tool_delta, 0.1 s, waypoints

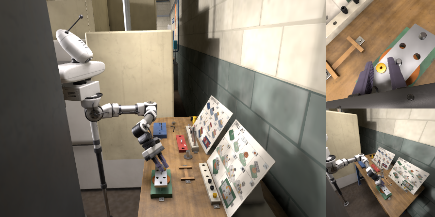R -13 618 922, 53 76 -37, -58 2 -81, 26. Camera 699, -1 32 95, 100 3 0

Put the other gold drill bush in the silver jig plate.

R513500485500499500498
